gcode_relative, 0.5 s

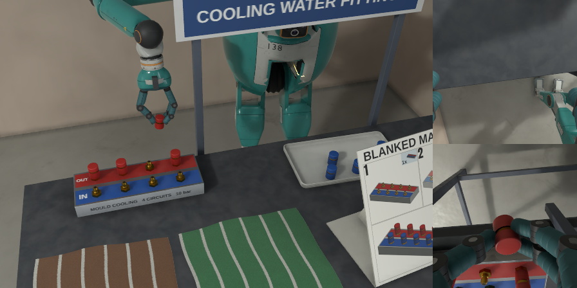R 406 -406 97, 22 3 -98, -15 99 0, 15, tips 0 -16 145, 12 14 146, -12 17 146. L 373 485 266, 13 0 -99, 0 -100 0, 126, tips 0 75 145, 12 -74 147, -12 -74 147. Base. Camera 1458 -307 877, -77 4 -64, 6 100 -1

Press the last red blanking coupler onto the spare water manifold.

T1 G91 G1 X68.7 Y-28.9 Z14.3 A4.0 B-2.2 C0.7 S0.1
T1 M100 (thumb) 0.0 1.3 -1.5
T1 M100 (index) 0.0 -0.3 -0.9
T1 M100 (middle) 0.0 -2.1 -2.0
